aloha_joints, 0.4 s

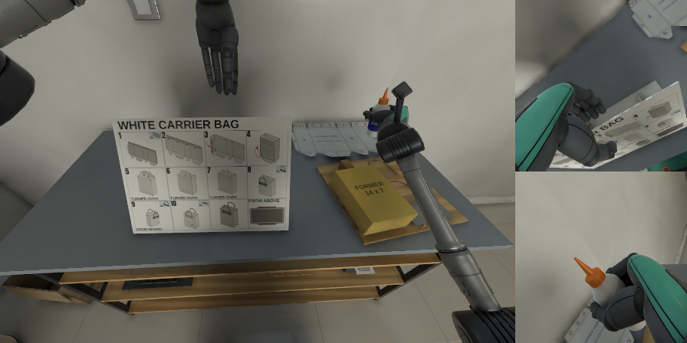R joints 33 28 -10 102 164 54 -64, 695 -332 220, 91 24 -33, 29 -95 12, 2, tips 15 34 123, 20 53 124, 4 49 122, -12 55 120, -27 88 110. L joints 117 15 -82 58 90 -103 47, 582 57 336, -46 -3 -89, -89 -6 46, 44, tips 15 -17 124, 21 -77 125, 4 -76 125, -12 -77 122, -27 -79 109. Torso joints 196. Base. Head 0 34. Camera 168 1 495, 71 0 -70, 0 -100 0
[2.047, 0.264, -1.425, 1.011, 1.568, -1.789, 0.824, 0.46, 0.015, -0.017, 0.124, 0.021, -0.077, 0.125, 0.004, -0.076, 0.125, -0.012, -0.077, 0.122, -0.027, -0.079, 0.109, 0.567, 0.488, -0.175, 1.783, 2.859, 0.936, -1.110, 0.02, 0.015, 0.034, 0.123, 0.020, 0.053, 0.124, 0.004, 0.049, 0.122, -0.012, 0.055, 0.120, -0.027, 0.088, 0.110, 0.196, 0.000, 0.000, 0.000, -0.002, 0.593]

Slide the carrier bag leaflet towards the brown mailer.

[2.048, 0.259, -1.426, 1.009, 1.567, -1.790, 0.826, 0.46, 0.015, -0.018, 0.124, 0.021, -0.077, 0.125, 0.004, -0.076, 0.125, -0.012, -0.077, 0.122, -0.027, -0.079, 0.109, 0.565, 0.491, -0.172, 1.784, 2.865, 0.935, -1.111, 0.00, 0.016, 0.045, 0.120, 0.020, 0.045, 0.121, 0.004, 0.049, 0.123, -0.012, 0.053, 0.120, -0.027, 0.089, 0.109, 0.196, 0.013, 0.074, -0.030, -0.002, 0.593]
